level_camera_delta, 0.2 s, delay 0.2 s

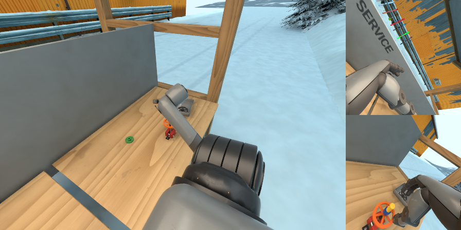R -12 453 593, -4 98 19, -5 -19 98, 62, tips 16 7 123, 27 86 124, 6 86 124, -13 40 66. L -577 78 -137, 18 -10 98, 93 -30 -20, 96, tips 17 13 122, 29 -106 123, 6 -107 125, -18 -107 121. Base. Head -62 41. Camera 706, 0 65 76, 100 0 0

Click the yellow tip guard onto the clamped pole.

R506467466518487499501t500500500i500500500m500501500r500500500 L500500499t500500500 B500500500
